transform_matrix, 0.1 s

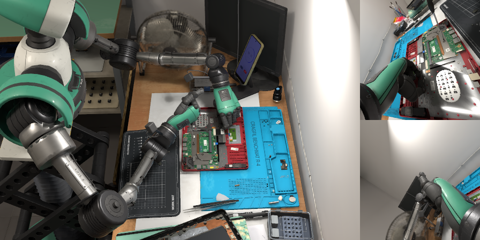R 433 71 217, 5 94 34, 98 -11 16, 0, tips 54 100 77, 23 46 56, 5 45 53, -13 42 46, -29 41 43. L 547 111 8, 1 -1 -100, -26 96 -2, 1, tips 18 -35 107, 18 -59 108, 6 -43 74, -10 -40 66, -22 -39 60. Base. Camera 439 -1183 1246, -2 73 -68, 100 -3 -6
right matrix: -0.184 0.982 0.046 0.433 -0.331 -0.106 0.938 0.071 0.926 0.157 0.345 0.217; gripper: 0.000; thumb: 0.054 0.100 0.077; index: 0.023 0.046 0.056; middle: 0.005 0.045 0.053; ring: -0.013 0.042 0.046; little: -0.029 0.041 0.043
left matrix: -0.965 -0.262 0.008 0.547 -0.262 0.965 -0.013 0.111 -0.004 -0.015 -1.000 0.008; gripper: 0.001; thumb: 0.018 -0.035 0.107; index: 0.018 -0.059 0.108; middle: 0.006 -0.043 0.074; ring: -0.010 -0.040 0.066; little: -0.022 -0.039 0.060
base: 0.000 0.000 0.000

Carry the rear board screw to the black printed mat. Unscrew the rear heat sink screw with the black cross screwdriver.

right matrix: -0.171 0.985 0.032 0.434 -0.338 -0.090 0.937 0.071 0.925 0.150 0.348 0.215; thumb: 0.055 0.100 0.077; index: 0.023 0.048 0.055; middle: 0.005 0.047 0.052; ring: -0.013 0.044 0.045; little: -0.030 0.042 0.042
left matrix: -0.965 -0.262 0.001 0.547 -0.262 0.965 -0.003 0.112 0.000 -0.003 -1.000 0.002; gripper: 0.002; thumb: 0.018 -0.035 0.106; index: 0.017 -0.061 0.109; little: -0.021 -0.039 0.060
